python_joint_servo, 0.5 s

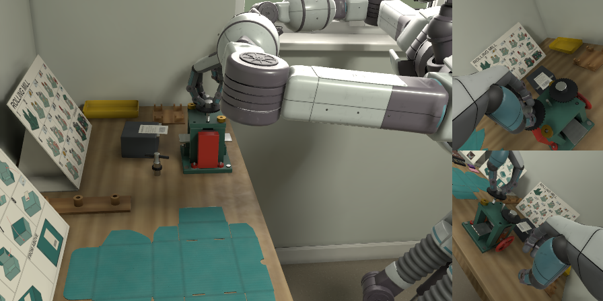R joints 141 85 -118 111 106 -44 -22, 649 -423 197, 11 9 -99, 76 63 14, 37, tips 21 29 153, 33 87 154, 9 86 154. L joints 120 16 -90 108 57 -89 90, 676 -158 225, 1 -2 -100, -100 3 -1, 16, tips 22 -40 153, 34 -75 155, 9 -78 154. Torso joints 464. Base. Camera 503 1159 758, 8 -88 -47, -99 -11 5
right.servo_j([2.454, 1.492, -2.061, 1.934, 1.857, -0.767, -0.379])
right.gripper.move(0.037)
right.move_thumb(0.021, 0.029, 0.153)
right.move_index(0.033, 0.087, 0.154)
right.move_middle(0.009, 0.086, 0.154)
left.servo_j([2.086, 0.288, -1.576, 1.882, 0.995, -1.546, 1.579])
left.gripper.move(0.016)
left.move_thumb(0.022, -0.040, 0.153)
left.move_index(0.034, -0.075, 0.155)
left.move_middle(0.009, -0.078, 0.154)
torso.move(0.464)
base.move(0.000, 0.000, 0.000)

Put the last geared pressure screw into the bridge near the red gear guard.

right.move_index(0.034, 0.087, 0.154)
left.servo_j([2.064, 0.347, -1.565, 1.905, 1.003, -1.380, 1.327])
left.gripper.move(0.001)
left.move_thumb(0.025, -0.070, 0.142)
left.move_index(0.031, -0.059, 0.149)
left.move_middle(0.008, -0.063, 0.148)
